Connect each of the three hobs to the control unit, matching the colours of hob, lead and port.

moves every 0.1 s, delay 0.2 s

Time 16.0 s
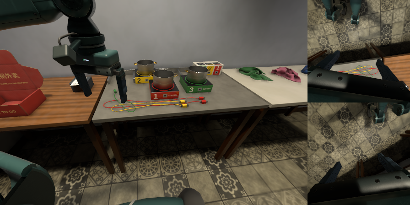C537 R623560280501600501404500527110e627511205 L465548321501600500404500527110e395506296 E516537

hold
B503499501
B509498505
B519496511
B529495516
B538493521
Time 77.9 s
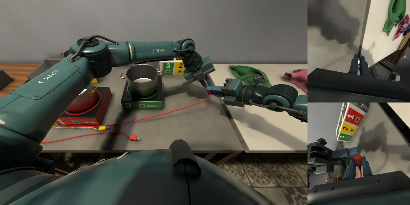C549 R562587345450551570566575493018e632546246 L563586353566575494574434492007e460539324 E511549

L500500500499500500519
hold
hold
hold
L499499500
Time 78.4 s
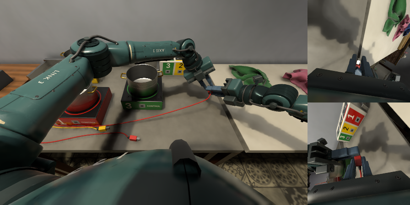C549 R561586345450551570566575493018e632546246 L563586353566575493574434493020e460539324 E511549

L493493500
R501500500 L485485501501500501500
R502497498500500498500 L473477499503502502500
R502495499501500496500 L463474494504505503500
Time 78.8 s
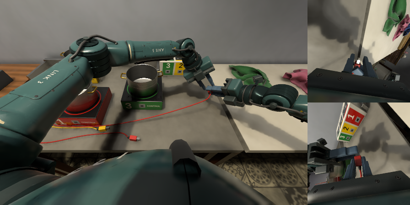C549 R561586345450551570566575493018e632546246 L562585353566575493574434493026e459538325 E511549

R498496514501500490500 L454474489507509505500
R494500533501500483500 L450477484510512508519
R491504546501500477500 L446482481511515510500
R491507551500500474500e471493557 L444486479512517511500
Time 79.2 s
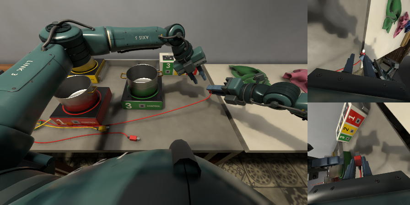C549 R562585347453554570571570494018e631546249 L548575351562578494576438483026e445530326 E511549

R494509554499499471500 L443490478512520511500
R499511555498498470500 L442493478512521512500
R504515552497498472500 L442498478511522513500e464487485
R508516549496498476500 L442501478510523513500e467489484
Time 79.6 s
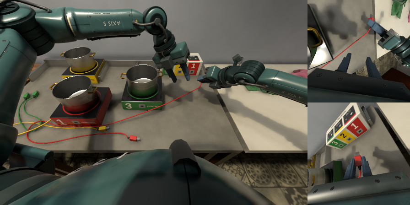C549 R558588368475567570592540495018e619544272 L525569342549587495577455455045e427521322 E511549

R509520541497498481500 L442506477509524514500
R507523531498498487500 L442511478508524514500
R505525519499499493500 L443516478507523513500
R503521510 L445521479505522513500
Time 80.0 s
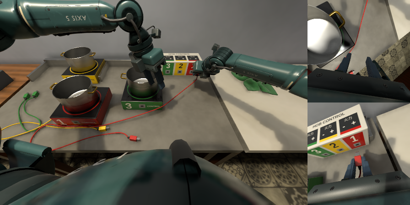C549 R561595388498576565600506497018e601542289 L501569332530595497564477427045e412517315 E511549

R501513504 L447526480504521512500
L452528482503519511500
R500501500 L459526484502515509500e478510483
L467523487501511507500e482508485
